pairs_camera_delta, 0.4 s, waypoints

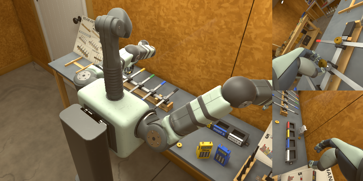R 537 58 1023, 3 76 65, 5 -65 76, 35, tips 12 15 104, 20 63 105, 6 63 105, -9 34 55. L -46 -118 1550, 1 77 64, 89 -30 34, 19, tips 13 -23 105, 20 -56 105, 5 -51 105, -8 -35 51. Base. Camera 1031, -2 -76 -65

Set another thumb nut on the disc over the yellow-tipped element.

R: position x=+0 y=+0 z=+0 rotation rx=-0.1 ry=+0.0 rz=-0.1 grip=-1 thumb thumb_x=+0 thumb_y=+0 thumb_z=+0 index index_x=+0 index_y=+0 index_z=+0 middle middle_x=+0 middle_y=+0 middle_z=+0 ring ring_x=+0 ring_y=+0 ring_z=+0 | L: position x=+2 y=+6 z=+0 rotation rx=+2.2 ry=-1.0 rz=+1.1 grip=-15 thumb thumb_x=+0 thumb_y=-3 thumb_z=-1 index index_x=-1 index_y=+4 index_z=-1 middle middle_x=+0 middle_y=-1 middle_z=+0 ring ring_x=+0 ring_y=+1 ring_z=+1 | base forward=+0 left=+0 turn_left=+0.0
